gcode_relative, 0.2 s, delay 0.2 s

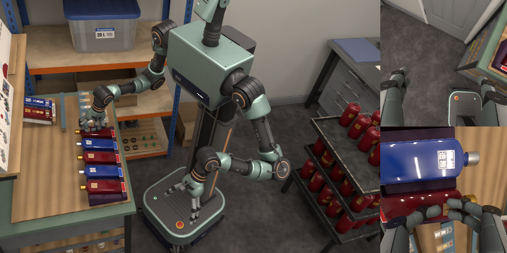R 428 -329 83, 29 -15 -95, 83 -45 33, 9, tips 0 -13 129, 12 13 131, -12 14 131. L 421 310 212, 43 0 -90, 0 -100 0, 126, tips 0 75 145, 12 -74 147, -12 -74 147. Base. Camera 961 737 1331, -54 -45 -71, -73 67 13

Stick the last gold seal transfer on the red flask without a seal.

T1 G91 G1 X-0.1 Y0.3 Z0.3 A0.0 B-0.4 C0.0 S8.9
T1 M100 (index) 0.0 -0.9 -1.0
T1 M100 (middle) 0.0 -1.1 -0.6
T2 G91 G1 X-0.3 Y0.3 Z0.1
